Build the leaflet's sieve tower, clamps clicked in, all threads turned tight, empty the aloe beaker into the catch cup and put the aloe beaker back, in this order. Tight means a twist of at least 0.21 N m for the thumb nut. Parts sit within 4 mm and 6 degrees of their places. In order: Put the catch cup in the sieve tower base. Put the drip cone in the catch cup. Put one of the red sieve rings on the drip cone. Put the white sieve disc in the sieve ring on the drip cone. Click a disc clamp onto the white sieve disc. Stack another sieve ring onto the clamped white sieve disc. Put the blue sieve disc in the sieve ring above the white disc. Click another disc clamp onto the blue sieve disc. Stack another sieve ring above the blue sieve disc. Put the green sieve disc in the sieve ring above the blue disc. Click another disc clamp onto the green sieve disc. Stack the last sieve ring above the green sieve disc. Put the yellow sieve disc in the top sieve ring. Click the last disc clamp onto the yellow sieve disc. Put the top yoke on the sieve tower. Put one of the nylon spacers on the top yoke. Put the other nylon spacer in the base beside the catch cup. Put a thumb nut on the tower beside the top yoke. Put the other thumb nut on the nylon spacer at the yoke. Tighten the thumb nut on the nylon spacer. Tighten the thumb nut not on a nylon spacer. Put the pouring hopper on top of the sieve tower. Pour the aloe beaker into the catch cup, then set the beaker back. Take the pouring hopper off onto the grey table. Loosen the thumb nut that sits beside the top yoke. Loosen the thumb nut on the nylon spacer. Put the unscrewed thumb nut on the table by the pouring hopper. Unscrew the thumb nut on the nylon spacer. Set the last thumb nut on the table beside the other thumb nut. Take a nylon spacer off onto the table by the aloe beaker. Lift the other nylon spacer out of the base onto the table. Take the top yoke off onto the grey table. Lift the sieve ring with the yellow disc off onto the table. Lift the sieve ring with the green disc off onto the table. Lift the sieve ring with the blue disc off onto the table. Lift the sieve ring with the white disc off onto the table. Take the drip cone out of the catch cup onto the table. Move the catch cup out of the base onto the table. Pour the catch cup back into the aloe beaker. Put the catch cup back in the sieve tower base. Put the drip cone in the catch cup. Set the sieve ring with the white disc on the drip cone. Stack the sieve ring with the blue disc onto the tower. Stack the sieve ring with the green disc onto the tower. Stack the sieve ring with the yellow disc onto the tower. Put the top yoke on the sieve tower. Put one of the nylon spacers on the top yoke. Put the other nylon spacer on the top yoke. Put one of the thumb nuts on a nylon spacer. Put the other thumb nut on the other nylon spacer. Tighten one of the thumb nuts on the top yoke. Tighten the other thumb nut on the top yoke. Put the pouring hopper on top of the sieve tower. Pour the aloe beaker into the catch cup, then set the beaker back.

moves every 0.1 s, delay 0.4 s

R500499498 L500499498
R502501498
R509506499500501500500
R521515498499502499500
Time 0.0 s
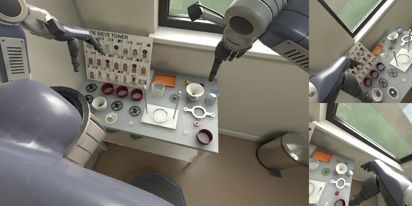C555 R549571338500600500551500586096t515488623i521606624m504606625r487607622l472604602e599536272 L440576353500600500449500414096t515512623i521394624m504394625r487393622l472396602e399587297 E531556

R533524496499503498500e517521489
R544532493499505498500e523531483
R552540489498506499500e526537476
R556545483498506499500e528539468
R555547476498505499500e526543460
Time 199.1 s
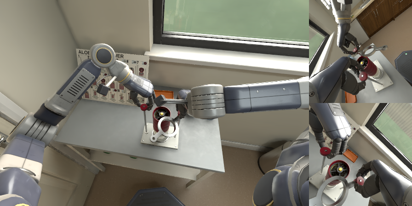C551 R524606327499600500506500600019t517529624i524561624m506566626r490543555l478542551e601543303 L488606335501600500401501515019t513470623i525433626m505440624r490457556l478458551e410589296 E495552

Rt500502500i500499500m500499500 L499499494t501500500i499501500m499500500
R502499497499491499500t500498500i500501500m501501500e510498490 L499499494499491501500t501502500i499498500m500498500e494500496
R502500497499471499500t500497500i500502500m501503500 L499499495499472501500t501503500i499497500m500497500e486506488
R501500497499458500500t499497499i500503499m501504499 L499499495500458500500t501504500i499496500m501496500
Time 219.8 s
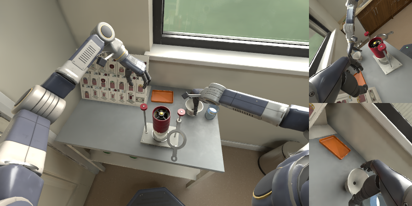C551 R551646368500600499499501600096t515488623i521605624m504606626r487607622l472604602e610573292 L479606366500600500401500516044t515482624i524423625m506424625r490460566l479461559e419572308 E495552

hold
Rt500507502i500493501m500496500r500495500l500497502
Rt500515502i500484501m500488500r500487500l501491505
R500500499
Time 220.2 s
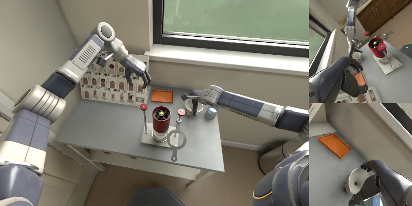C551 R551649368500600500499500600096t515488623i521605624m504606626r487607622l472604602e609574292 L479606366500600500401500516044t515482624i524423625m506424625r490460566l479461559e419572307 E495552

Rt500500501i500501500m500489499r500489500l501491504
Rt500502502i499498501m500501500r500501500l500496502
Rt499508504i499495501r501500500
R499500500t499514504i499491501m500502501
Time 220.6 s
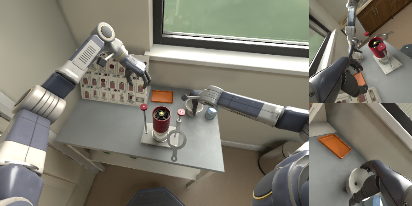C551 R551649368500600500499500600094t515492624i521599625m504602626r487602622l472601604e609574292 L479606366500600500401500516044t515482624i524423625m506424625r490460566l479461559e419572308 E495552

Rt499514503i500493501m500498500r500499500
Rr500498500
R500498499t500511502i500493501
R499494499
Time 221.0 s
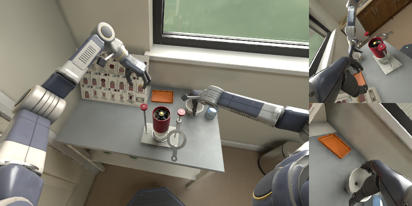C551 R551649368500600500499500600091t515491624i521597625m504597625r487597622l472593608e609574292 L479606366500600500401500516044t515482624i524423625m506424625r490460566l479461559e419572308 E495552

R496482497t500509502r500497500
R492470495t500510501i500493500m500498500l500499500
R485460492500499500500r500496501e501477507
R478455489500498500500e497475511
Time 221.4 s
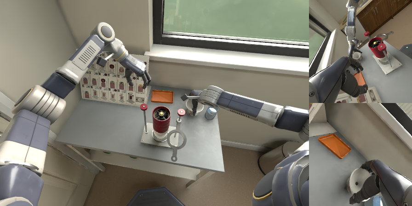C551 R551649368500600500499500600086t515495625i521596625m504596625r487597621l472593608e609574292 L479606366500600500401500516044t515482624i524423625m506424625r490460566l479461559e419572308 E495552

R473454487t500510501i499495501m500498500r500495501l499500500e494476513
R472455485500498500500t500511501m500497500r500497500l499501500e494477512
R471455484i499495501e491476514
R471456484499499500500t499511501m500498500r501497500
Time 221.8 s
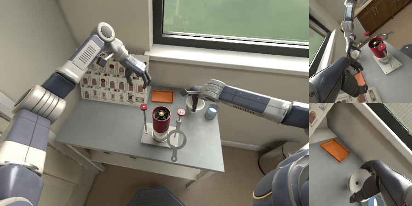C551 R548637367500600500498500600082t515497625i522592625m504594625r487596621l473590609e610568293 L479606366500600500401500516044t515482624i524423625m506424625r490460566l479461559e419572307 E495552

R472456482499498500500i500494500r501496500
R472457480
R473458478500499500500e486477513
R473461475500498500500e484474512
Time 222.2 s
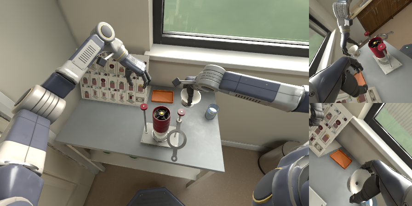C551 R536617361500600501496499600081t516496625i521592626m504593625r487596622l472589609e608557298 L479606366500600500401500516044t515482624i524423625m506424625r490460566l479461559e419572308 E495552

R470467470
R468475465500498500500
R467488464 L499499499
R469500466500499500500e469492519
